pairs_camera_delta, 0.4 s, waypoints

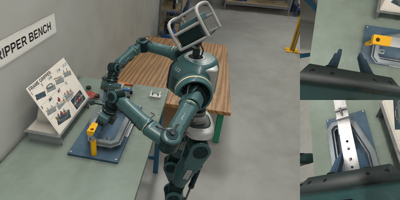R -242 18 1711, -15 99 -3, -98 -14 15, 40. L -236 145 1351, -44 78 44, 24 -37 90, 49. Base. Camera 1086, 5 -86 -51

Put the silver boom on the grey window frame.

R: position x=+2 y=+11 z=+8 grip=-10 | L: position x=+1 y=+0 z=+0 rotation rx=+0.0 ry=+0.0 rz=+0.1 | base forward=+0 left=+0 turn_left=+0.0
